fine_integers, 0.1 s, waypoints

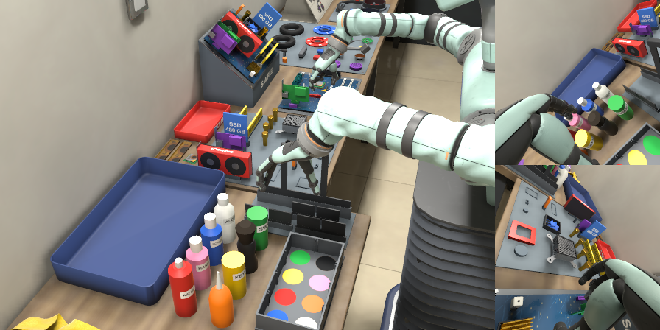R 517 -281 84, 0 -1 -100, 68 74 0, 40, tips 13 3 98, 13 75 99, 6 37 62. L 424 407 234, -6 0 -100, -100 -1 6, 81, tips 13 10 103, 18 -89 104, 3 -90 105. Base. Camera 216 1151 841, 30 -76 -58, -94 -34 -4
51678,-28085,8374,11371,29203,-110,4040,1326,323,9802,1300,7540,9868,564,3706,6210,42431,40674,23381,21968,-21850,-648,8060,1270,1031,10332,1783,-8902,10426,340,-8951,10525,0,0,0

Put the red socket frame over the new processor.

48742,-19217,8249,17633,26037,3,4040,1320,314,9801,1304,7536,9873,566,3696,6144,42451,40671,23378,21971,-21868,-531,8060,1269,1031,10332,1784,-8902,10426,340,-8952,10525,38,-14,-6
